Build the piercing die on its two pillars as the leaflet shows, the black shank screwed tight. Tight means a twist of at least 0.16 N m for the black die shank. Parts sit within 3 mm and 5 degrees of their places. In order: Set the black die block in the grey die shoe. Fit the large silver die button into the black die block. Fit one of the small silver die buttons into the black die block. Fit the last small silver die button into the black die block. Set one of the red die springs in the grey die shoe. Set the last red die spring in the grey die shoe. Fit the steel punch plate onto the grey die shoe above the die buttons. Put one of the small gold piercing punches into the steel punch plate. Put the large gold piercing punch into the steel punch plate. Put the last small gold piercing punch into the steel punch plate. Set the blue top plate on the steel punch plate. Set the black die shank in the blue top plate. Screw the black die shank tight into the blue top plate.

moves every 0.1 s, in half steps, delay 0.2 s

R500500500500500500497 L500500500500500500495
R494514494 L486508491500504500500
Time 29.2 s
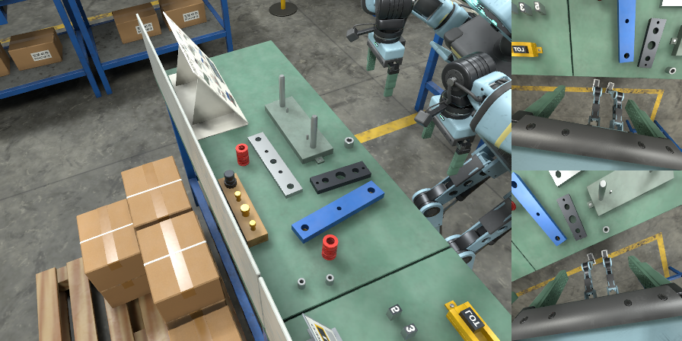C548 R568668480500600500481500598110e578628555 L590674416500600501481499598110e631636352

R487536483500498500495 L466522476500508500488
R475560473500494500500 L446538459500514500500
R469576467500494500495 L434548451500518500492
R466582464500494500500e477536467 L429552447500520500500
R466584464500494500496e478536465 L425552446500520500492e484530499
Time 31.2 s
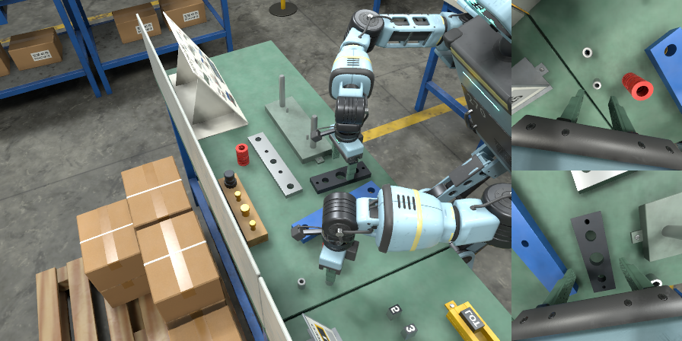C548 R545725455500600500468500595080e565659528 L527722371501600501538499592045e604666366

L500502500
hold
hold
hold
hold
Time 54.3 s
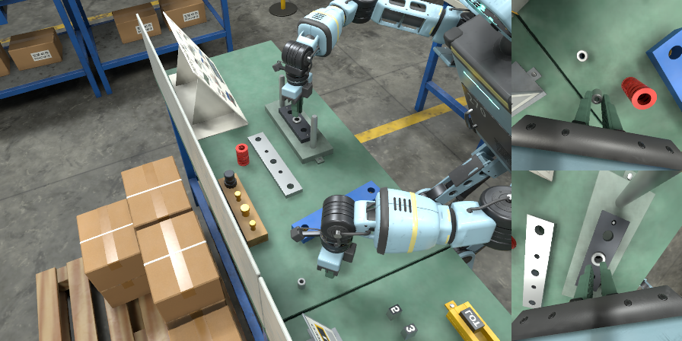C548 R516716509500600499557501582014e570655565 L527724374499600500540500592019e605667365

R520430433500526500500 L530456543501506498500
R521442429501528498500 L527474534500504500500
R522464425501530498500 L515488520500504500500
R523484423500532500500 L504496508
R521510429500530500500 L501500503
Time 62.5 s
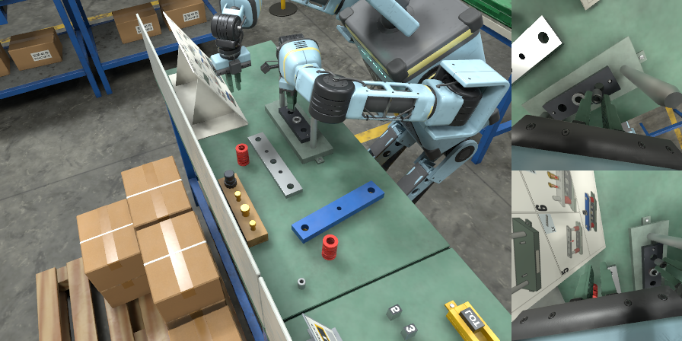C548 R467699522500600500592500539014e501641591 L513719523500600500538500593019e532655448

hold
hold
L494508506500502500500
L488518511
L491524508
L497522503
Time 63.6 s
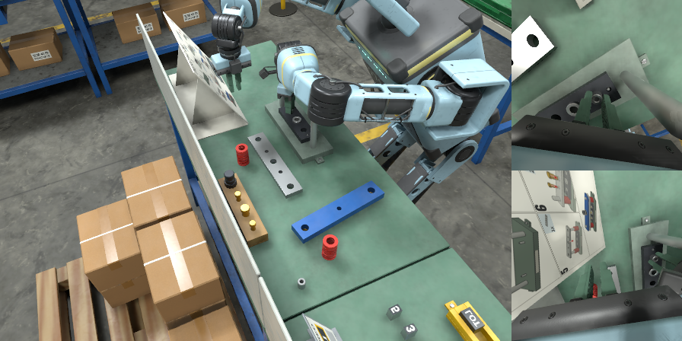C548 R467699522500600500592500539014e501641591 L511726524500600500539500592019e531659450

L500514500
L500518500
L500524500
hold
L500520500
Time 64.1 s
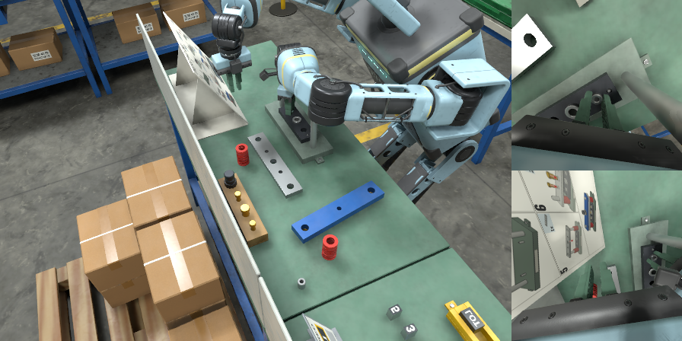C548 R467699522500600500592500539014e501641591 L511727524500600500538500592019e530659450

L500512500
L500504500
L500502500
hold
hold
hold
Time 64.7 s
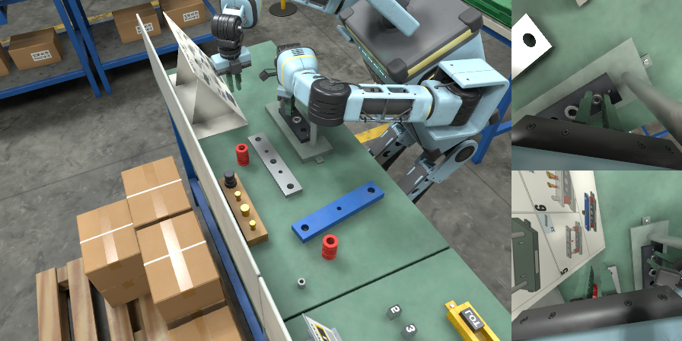C548 R467699522500600500592500539014e501641591 L511727524500600500539500592019e530660450

L500498500
L500494500
hold
L500496500
hold
hold
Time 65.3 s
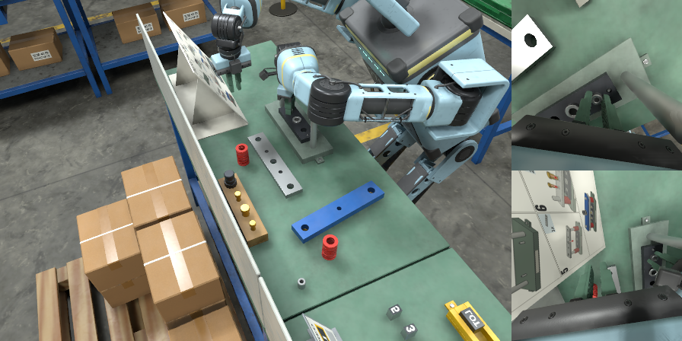C548 R467699522500600500592500539014e501641591 L511726524500600500539500592019e530659450

hold
L500494500
L500488500500508500500
L500490500500546500500
L500496500500586500500e499508497
L500500500500604500500
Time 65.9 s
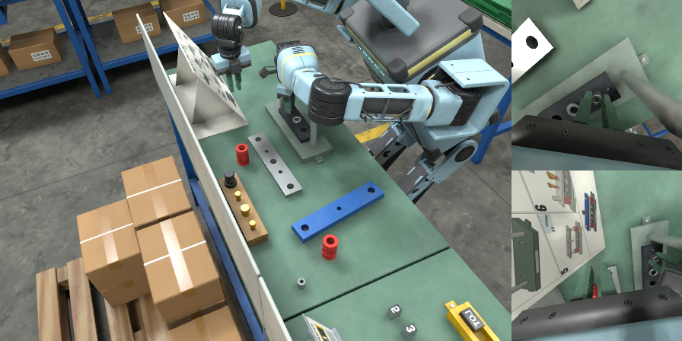C548 R467699522500600500592500539014e501641591 L511725524500600500541500591019e531659450

L500502500498600499500e499508502
L500506500498564499500
L500514500500524500500
L500522500
L500526500
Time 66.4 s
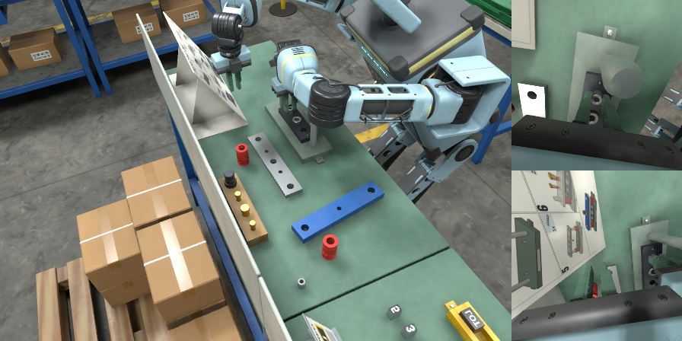C548 R467698522500600500592500539014e501640591 L511725524500600500594500535019e530660450

L500528500
L500528500
L500522500
hold
L500514500
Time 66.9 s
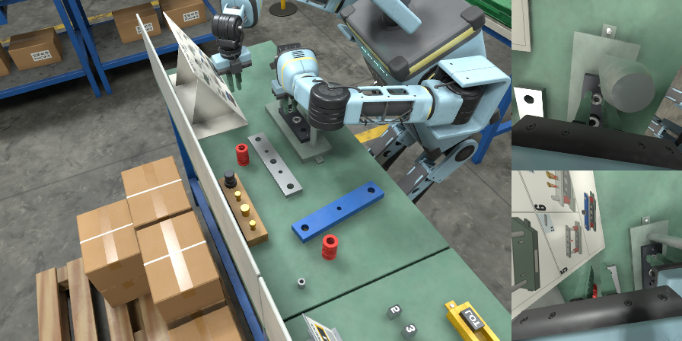C548 R467699522500600500592500539014e501640591 L511727524500600501594500534019e530663450

L500508500
L500506500
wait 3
L500498500
L500494500
L500492500
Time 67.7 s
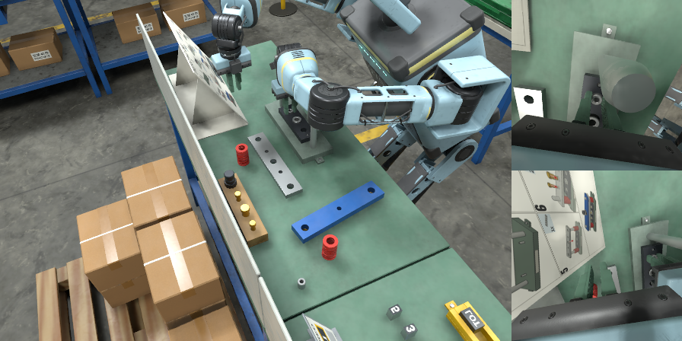C548 R467699522500600500592500539014e501640591 L511727524500600501594500534019e530663450

hold
hold
L500494500500500500515
hold
hold
hold
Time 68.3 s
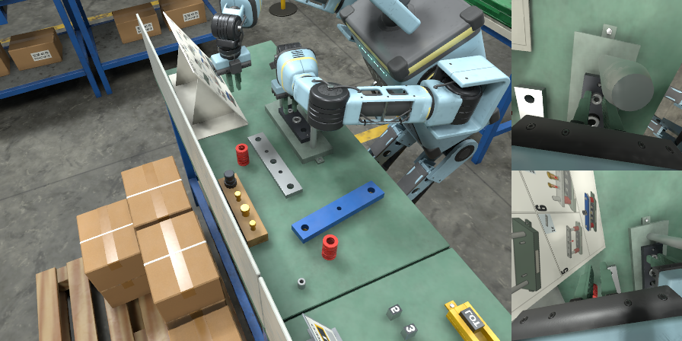C548 R467699522500600500592500539014e501640591 L511726524500600500594500534028e530662450

L500486500
L501456498
L499446477500496500500
L501460439500492500500
R501492485500500500507 L500478410500490500503e519480416
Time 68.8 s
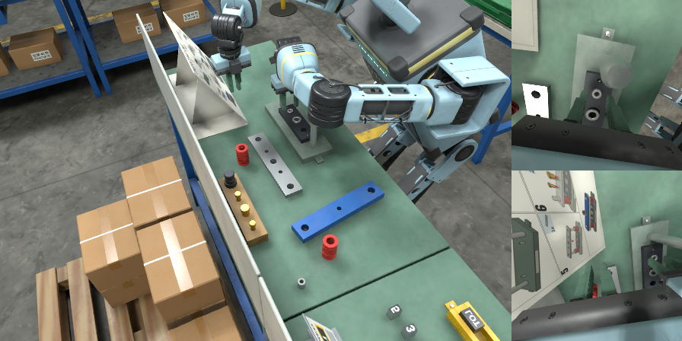C548 R467699522500600500592500539014e501640591 L511720524500600500594500535034e531660450

R502476463 L498492396500488500500
R506482437500502500512 L499500394500488500500
R508512416 L499500392500488500500
R510542404500500500512 L499502392499488497500e543502415
R509548402 L499502394499488497500e548498419
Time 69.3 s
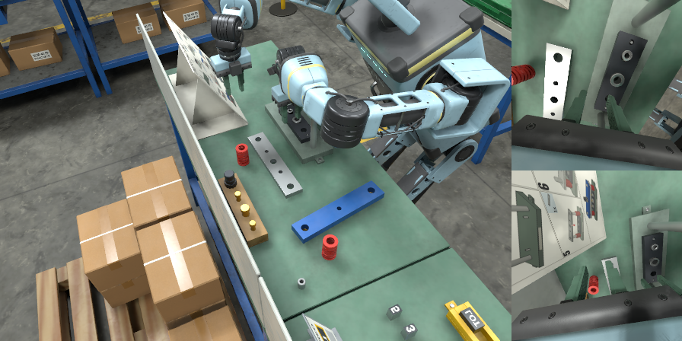C548 R468696513500600500592500539032e501640584 L511716499499600501590500544037e536657428

R509548402500500500512 L500502397500488500500
R510550404 L501504395500488500500
R508542412499502502507 L499504392498488499503
R506534430 L499506392498488499500e561504436
R504522455 L499506394500488500500
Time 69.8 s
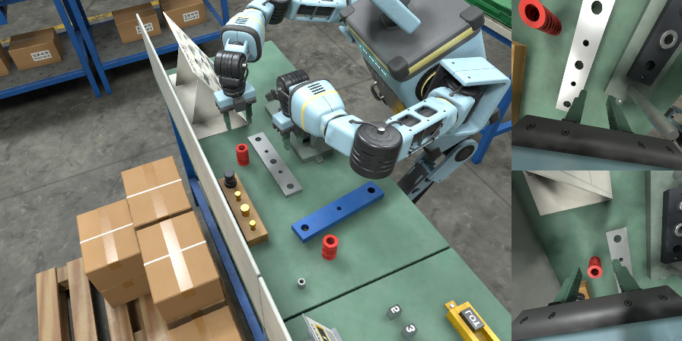C548 R470709487500600501592499539062e501648559 L511717470500600501584500554037e550658406

R502510480 L498506396500488500500
L498508396500486500500
L498506396498486499500
R498500499 L499506394498488499500e555504466
L499508392500488500500e557504468
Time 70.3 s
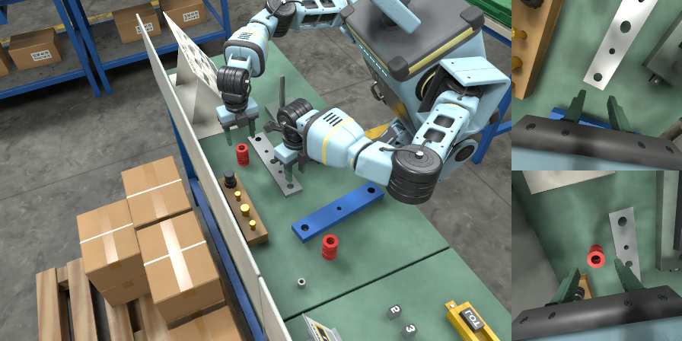C548 R471713478500600500593500538063e503653548 L510718441500600501577500564040e566661391

R500500500 L501508395499488502503e550506474
L501506395498488499500
L498504396500488500500
L499508394500488500500
L499508394499488502500
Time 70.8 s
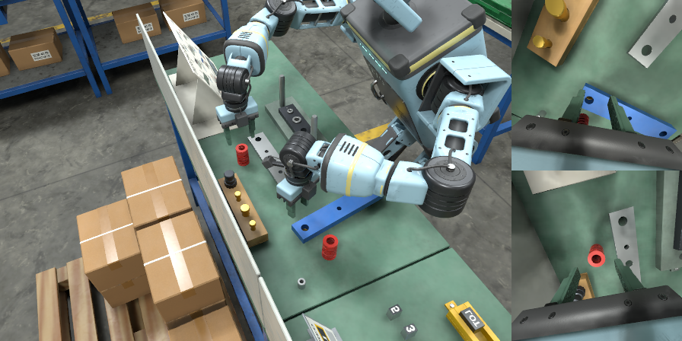C548 R471713478499600500593501538063e503652548 L510720413500600501569500572043e580663383

L499506394498488499500
L500506397498488499503e512498496
L499506399500488500500
L499504407499488502500
L499504426497490501500
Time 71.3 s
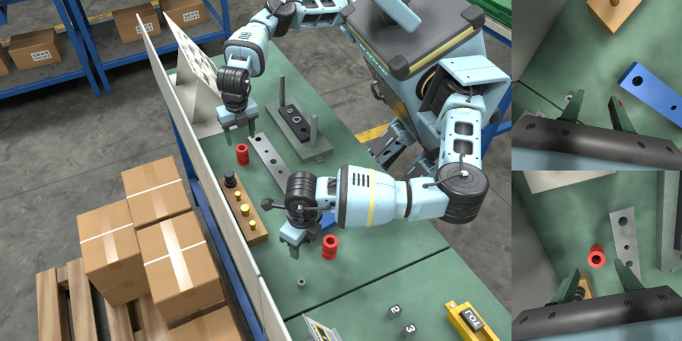C548 R471713478500600500593500538063e503652548 L509722384500600501561500579046e586665380

L499504451498494499500
L499502479
L497500495
hold
L500500500
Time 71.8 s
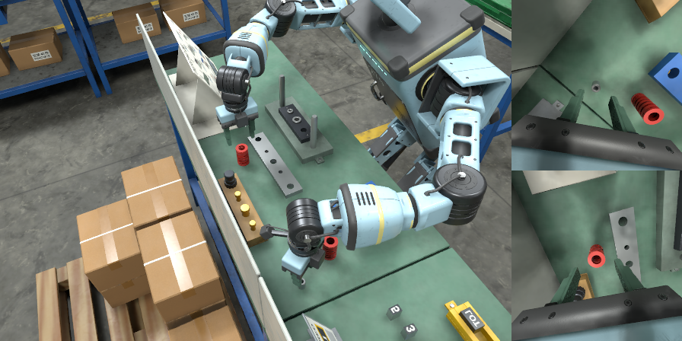C548 R470713478499600500593500538063e503652548 L509723370500600501556500583046e586666380

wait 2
R499520502500498500493 L498522499500500500491e503520499
R499540504500498500492 L496544501e500522500
R497546501 L497550501500500500500
R498532499 L496534501
R502536501 L500524500
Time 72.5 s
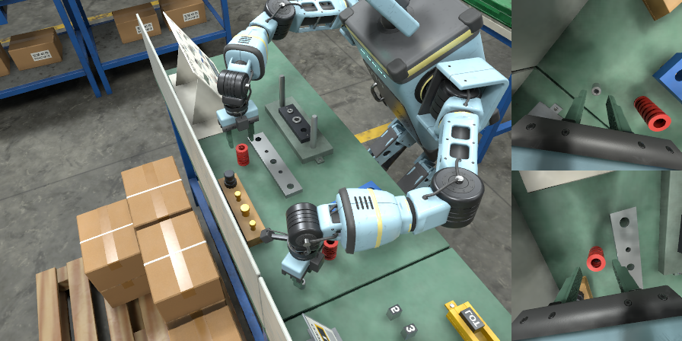C548 R471718479500600500592500539055e502656548 L509728370500600500556500583037e585669380

R500530500 L500508500
R500520500
L500502500
hold
hold
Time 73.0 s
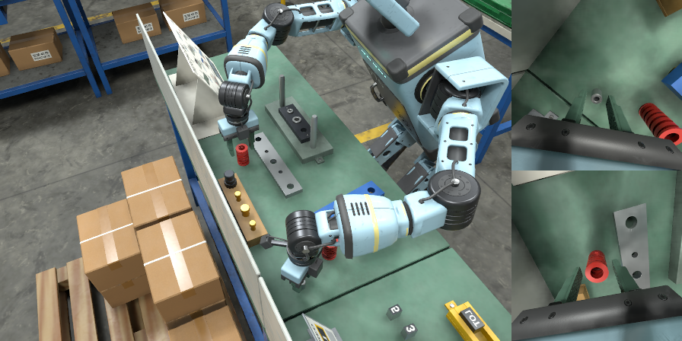C548 R470725479500600500592500539055e502660548 L508733370499600500556500583037e585671380

R500502500
hold
hold
hold
R500498500500500500460 L500500500500500500463
R500498500500500500460
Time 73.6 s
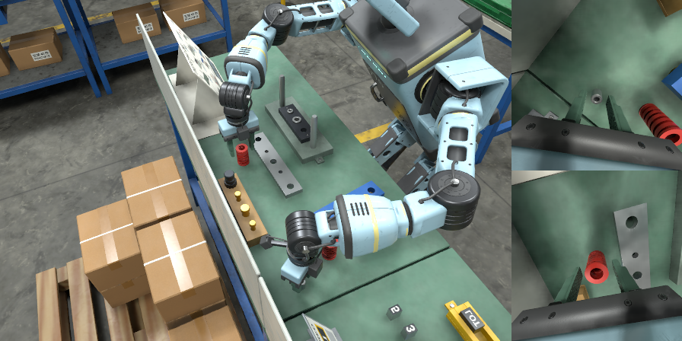C548 R470726479499600500592500539055e502660548 L508733370499600500556500583037e585671380

R500500500500500500460
R500502500500500500463
hold
hold
R499490504 L501488509
R499470508 L503466524
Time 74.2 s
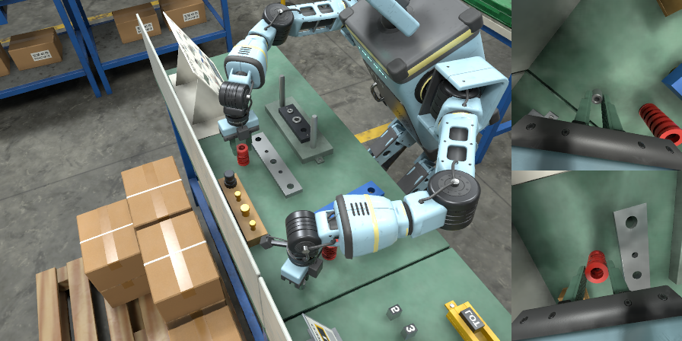C548 R470725479500600500592500539037e502660548 L508733370499600500556500583019e585671380

R494454523 L504452552
R491454546 L507454582
R488464555501500498500 L509462600
R490476549 L509466606e502480501
R494486532 L510466604
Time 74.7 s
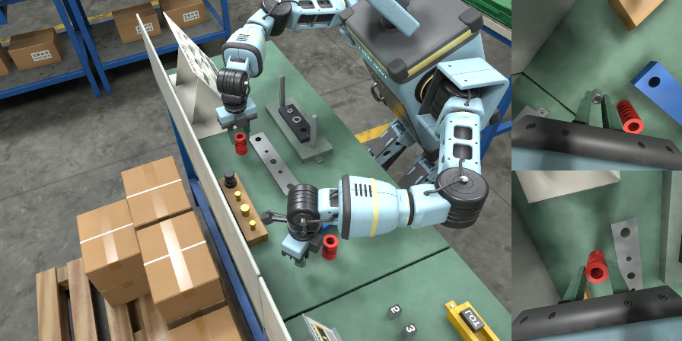C548 R469718484499600500592501539037e500655554 L509725381499600500556501583019e587668380

R498492514 L510466604
L508466604
R500498500 L508466604
Re500500500 L509466606502500501500e467478517
L509466606e462476519
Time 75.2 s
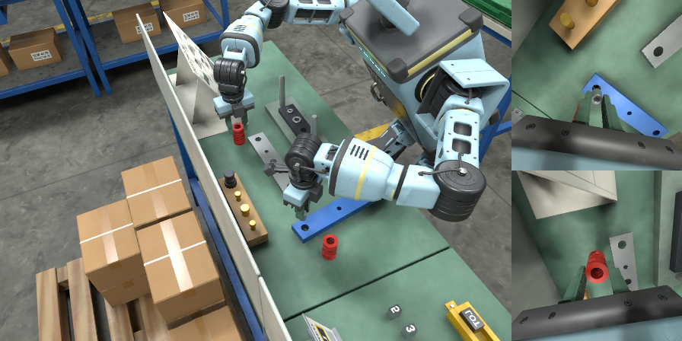C548 R468715491500600501592500539037e499652561 L512715412499600500556501583019e584664381

L510466604e456476524
L509466606e450472530
L508466604e446470537
L508466606e445470541
L510464604e445470545
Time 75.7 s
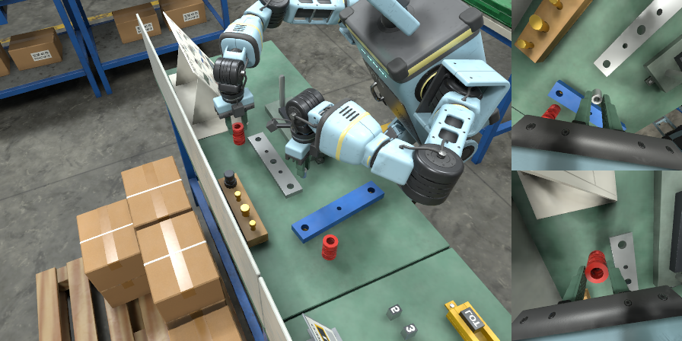C548 R468715491500600501592500539037e499652561 L515705440499600500556500583019e573657387

L510464604e445466552
L510466604e445466558
L508464606e447462565
L508468606
L509474606
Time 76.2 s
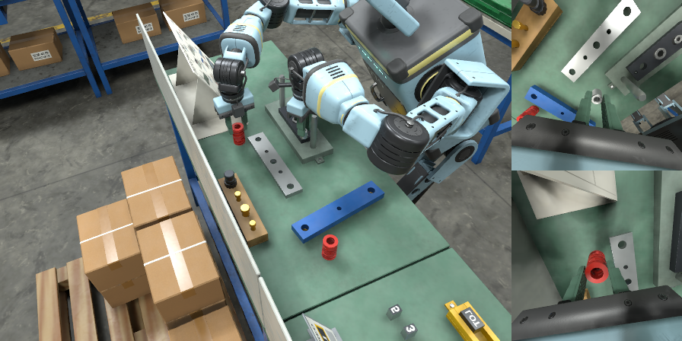C548 R468715491500600501592500539037e499652561 L518696469499600500556500583019e558648400

L509506594
L508554572
L505588554e465530537
L504598546e468536534
L504590539
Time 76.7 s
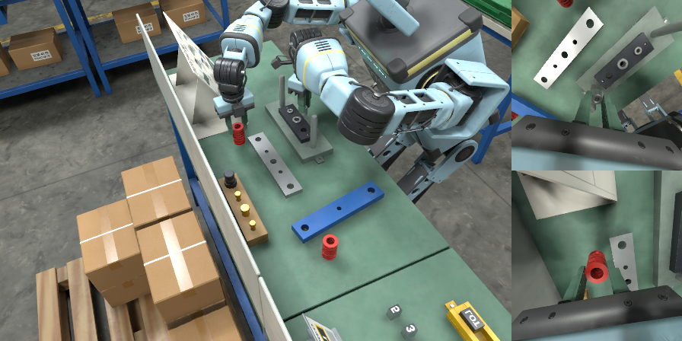C548 R468715492500600500592500539037e499652561 L520697492500600500556500583019e545645418

L503574530
L501548517
L500522506
hold
L502500501
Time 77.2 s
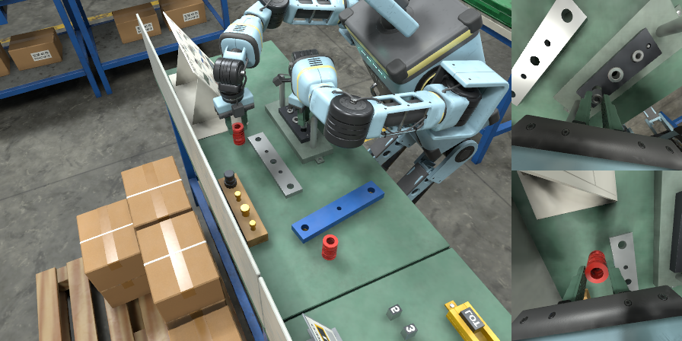C548 R468715491500600500592500539037e499652561 L521719501500600500556500583019e538654426

hold
L500500500
hold
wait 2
L500510500
L501520498501498498500
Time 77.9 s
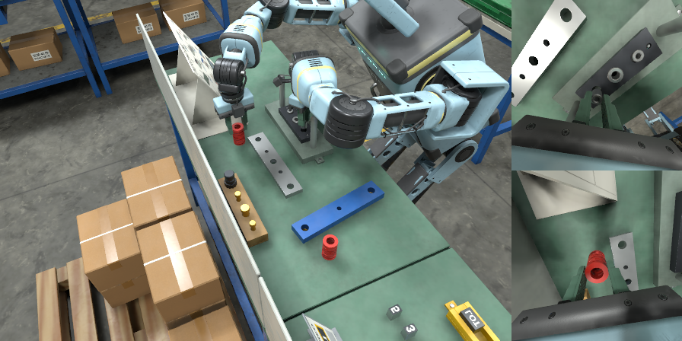C548 R468715491500600501592500539037e499652561 L521719501500600500556500583019e538654426

L503524499
L500520500
L500516500
L500520500
L500524500
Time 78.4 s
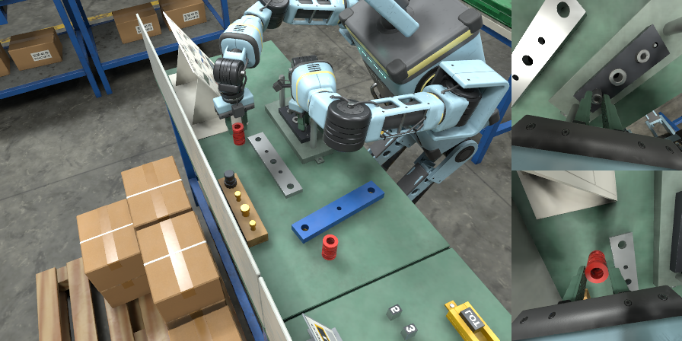C548 R468715491500600501592500539037e499652561 L521723501501600501555499583019e537657426

L500526500
L501528498
L503532499
L503532497e498510499
L503530497
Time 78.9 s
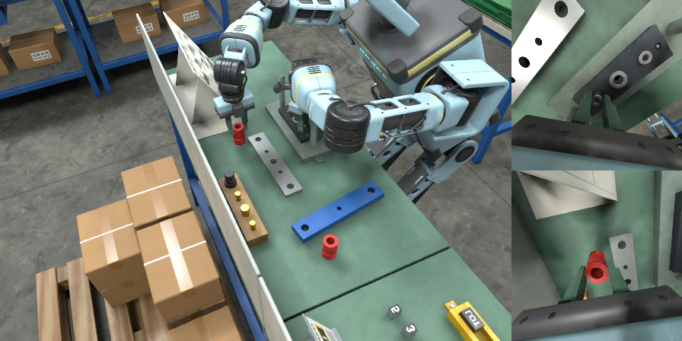C548 R468715491500600500592500539037e499652561 L521726501500600501555499583019e537659426

hold
hold
L503516497
L503508497
L503506497
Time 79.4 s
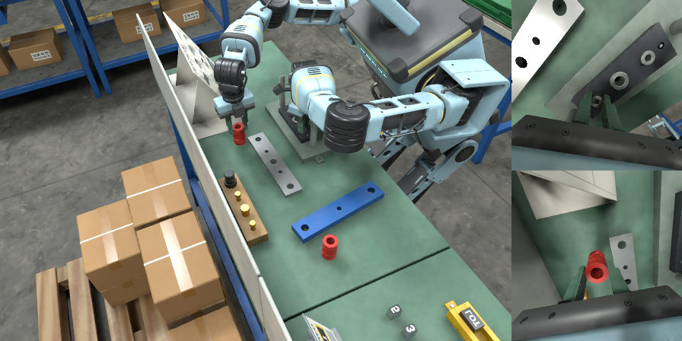C548 R468715491500600501592500539037e499652561 L521727501500600501555499583018e537659426

L503504499
hold
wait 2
L503504497500500500512
hold
hold
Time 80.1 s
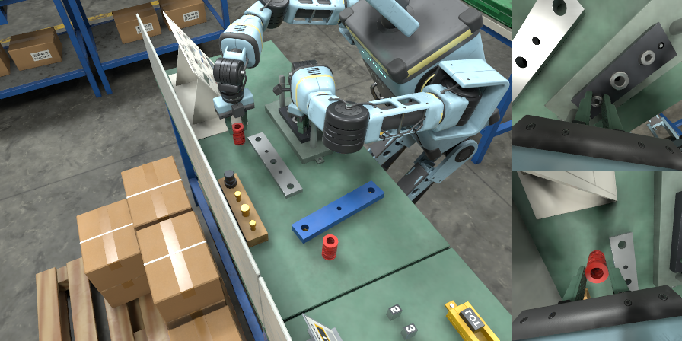C548 R468715491500600500592500539037e499652561 L521727501500600501555499583018e537659426

hold
L501498498
L500484500
L498472499
L500468500
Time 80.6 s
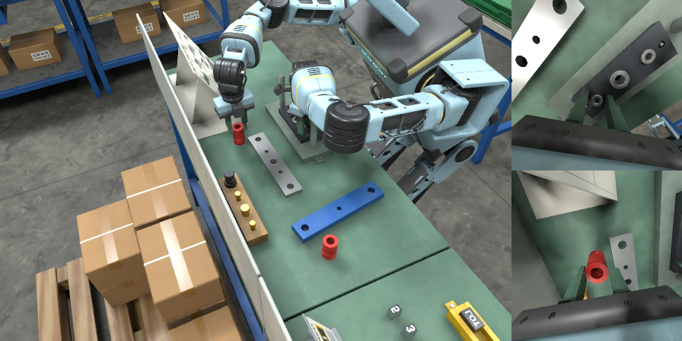C548 R468715491500600500592500539037e499652561 L521727501500600501555499583030e537659426

L500476500
hold
hold
hold
L502500501500500500470
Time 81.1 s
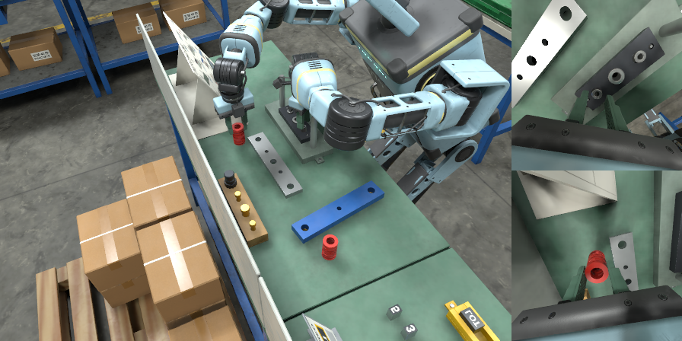C548 R468715491500600500592500539037e499652561 L521721501500600501555499583030e538656426

hold
hold
hold
hold
hold
L500504500
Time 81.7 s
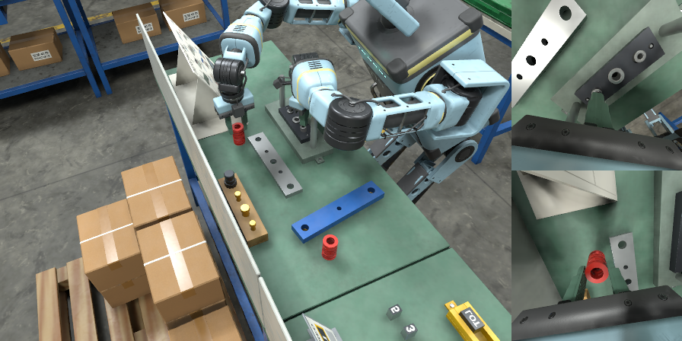C548 R468715491500600500592500539037e499652561 L521721501500600501555499583000e538656426

L500510500
L500514500
L500514500
L500514500
L500518500
L500524500
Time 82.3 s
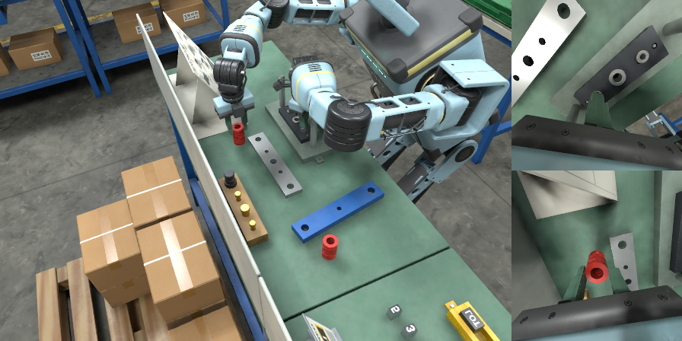C548 R468715491500600501592500539037e499652561 L521723501500600501555499583000e538657426

L497528501
R497500501 L497532501e497508503
L497534501e496512507
L497532501
L497530501501500498500
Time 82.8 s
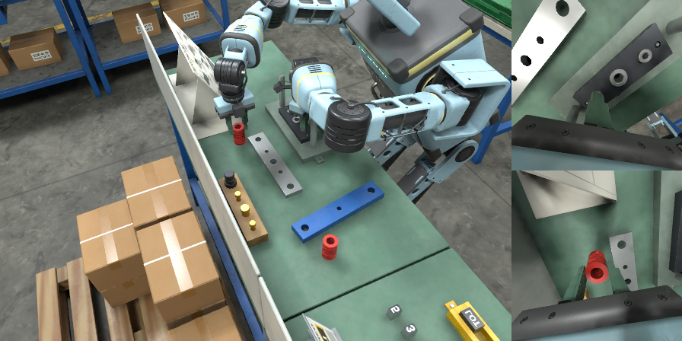C548 R468715491500600501592500539037e499652561 L521725501500600501555500583000e537657426

L497524501
L497514501
L497508501
L497506501
hold
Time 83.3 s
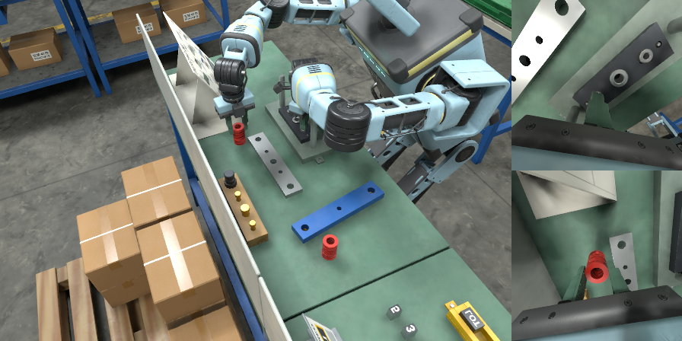C548 R468715491500600501592500539037e499652561 L521725501501600500555499583000e537658426

hold
R515484520 L499476497
R529468539 L500442494500500500510
R543452556 L502414482499500502508
R552446565e508450578 L504404468500500500511e531446470
R554442568 L503404453
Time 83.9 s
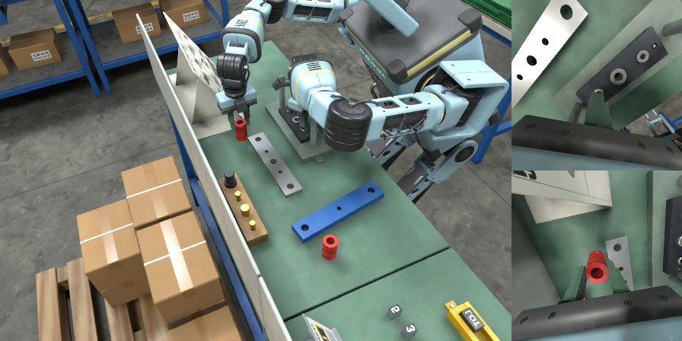C548 R471711495500600500592500539037e499649567 L521719500501600501555499583002e538655425

R554442568 L504412442500500500506
R555444571 L506438424
R555444571 L508466406500500500506
R554444568 L507492395e562512421
R554444568500502500500 L508508393498500499506e565518424
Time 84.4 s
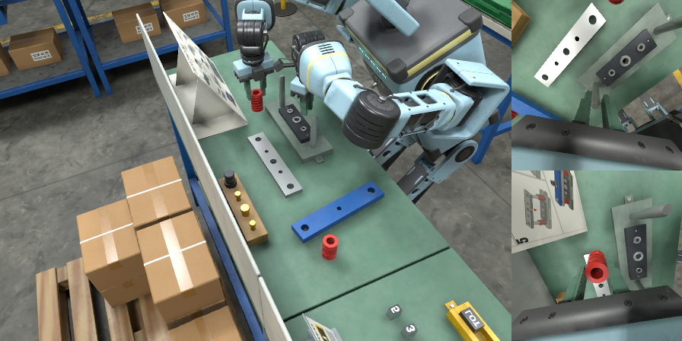C548 R485697514500600500592500539037e502638588 L522696486500600501556499583019e549644413

R555450571e524494573 L508518393e567526431
R555460571e523506573 L510522394498500499506e568532434
R546482559 L508524393e572532440
R532500542e510516541 L507524395500500500506e572532448
R518504523 L507526395e572534454
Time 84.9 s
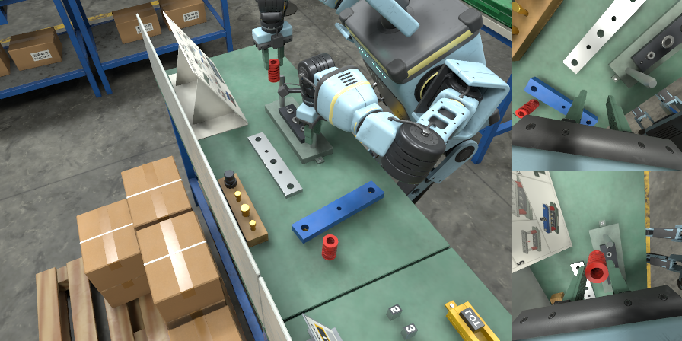C548 R500684532499600500592501538037e509634609 L524698457500600501556500583037e567651393

R506502508 L507526395498500499505e572530460
R502500501 L507524395e569524468
L509524396500500500506
L509524396500500500500
L509524396498500499506
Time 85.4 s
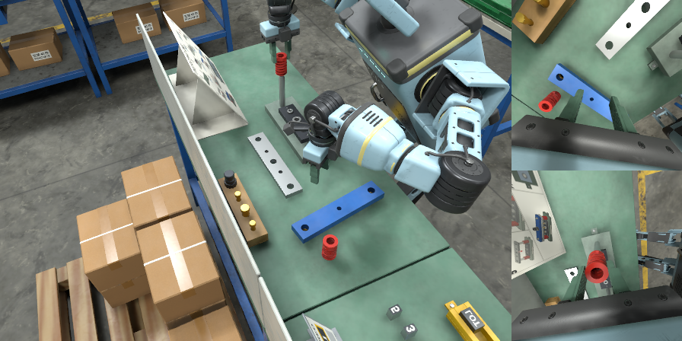C548 R505684538500600500592500538037e511636615 L525705429500600501556500583048e586659381

L506524397
L508524399500500500503
L507520414
L506514437
L500506466e511498497
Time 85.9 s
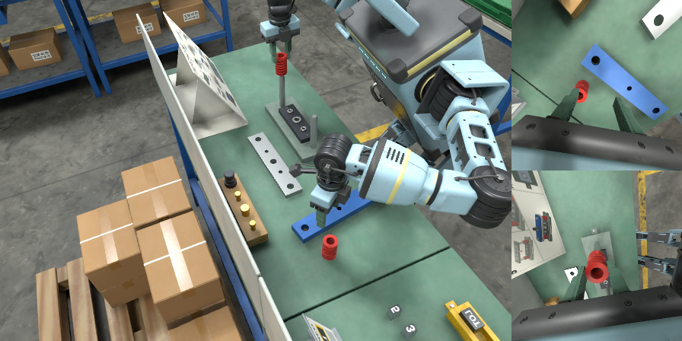C548 R505684538500600500592500538037e511636614 L527711403500600501556499583063e601666377

L499502489e500496500
R499500502 Le498498499
L500502500
hold
hold
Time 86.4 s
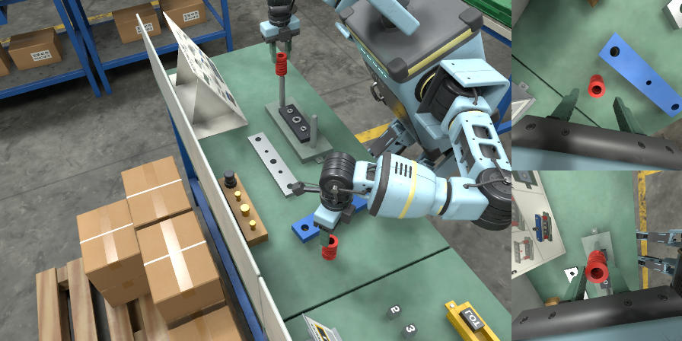C548 R505684538500600500592500538037e510636615 L528713392500600501556499583063e604666376

hold
R500510500 L500520500498500499493
R501522503 L500540500497500501492
R501526503 L502544501
R500526500 L502536501
R500544500 L500532500
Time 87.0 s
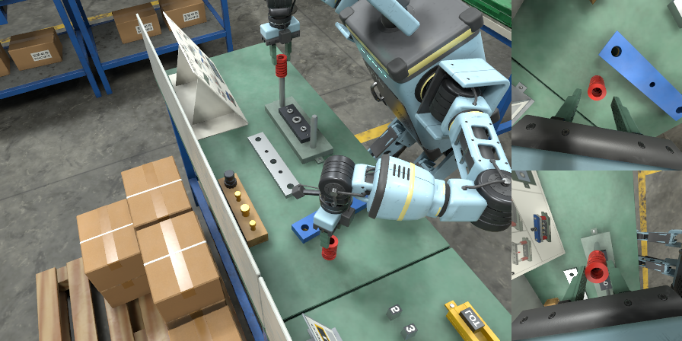C548 R505687539500600500592500538037e510637615 L528718392499600500556501583055e604668376

R500562500 L500530500
R500576500 L500518500
R502582501e487532500 L500506500
R501582503e488530498 L500502500e499494497
R500574500e488530498
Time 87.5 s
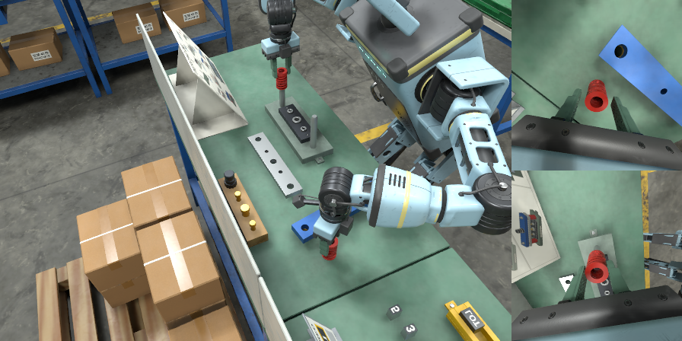C548 R505701539500600500592500538037e507644615 L528726392499600500556501583055e604670376

R500558500
R502538501
R500518500
hold
R500502500
